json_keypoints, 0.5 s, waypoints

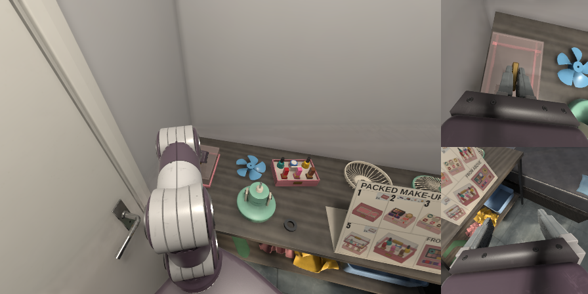R 211 -424 263, 71 -27 -64, -35 -94 0, 94. L 392 521 117, 54 30 -78, 48 -88 -1, 13. Base. Head 42 46. Camera 1 55 808, 52 46 -72, 66 -75 0
{"right": {"points": [125.2, -391.4, 340.0, 230.9, -370.6, 262.4, 190.9, -477.3, 262.9]}, "left": {"points": [326.6, 485.1, 211.4, 399.6, 506.7, 117.2, 383.9, 536.0, 117.5]}, "base": [0.0, 0.0, 0.000], "head": [0.726, 0.803]}

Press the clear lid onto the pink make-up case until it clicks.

{"right": {"points": [125.1, -392.1, 339.6, 231.0, -371.3, 262.1, 190.9, -478.0, 262.6]}, "left": {"points": [424.1, 393.1, 300.6, 498.8, 384.8, 206.5, 498.6, 404.8, 206.7]}}
